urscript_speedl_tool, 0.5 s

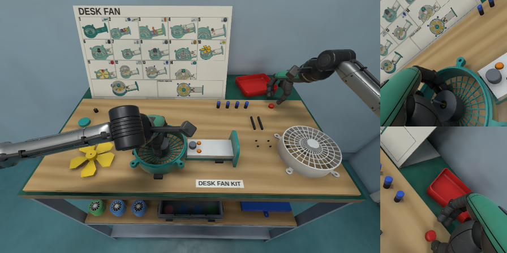R 319 408 504, 0 100 -1, -32 0 95, 32, tips 15 24 125, 24 70 125, 6 71 125, -10 40 66, -21 39 59. L -87 412 293, 1 100 1, 0 1 -100, 56, tips 15 -11 125, 24 -82 126, 6 -82 125, -10 -40 66, -21 -40 59. Base. Head 0 40. Camera 468, 0 75 66, 100 0 0

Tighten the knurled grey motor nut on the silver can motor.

speedl(in_tool([0.000, 0.000, 0.000, 0.00, 0.00, 0.00]), a=5) # right
rq_move(171) # right
set_thumb([0.000, 0.000, 0.000]) # right
set_index([0.000, 0.000, 0.000]) # right
set_middle([0.000, 0.000, 0.000]) # right
set_ring([0.000, 0.000, 0.000]) # right
set_little([0.000, 0.000, 0.000]) # right
speedl(in_tool([0.000, 0.000, 0.001, 0.00, 0.00, -0.69]), a=5) # left
rq_move(130) # left
set_thumb([-0.001, -0.008, 0.000]) # left
set_index([0.000, 0.010, 0.000]) # left
set_middle([0.000, 0.010, 0.000]) # left
set_ring([0.000, 0.000, 0.000]) # left
set_little([0.000, 0.000, 0.000]) # left
set_base([0.000, 0.000, 0.000])
set_head([0.00, 0.00])
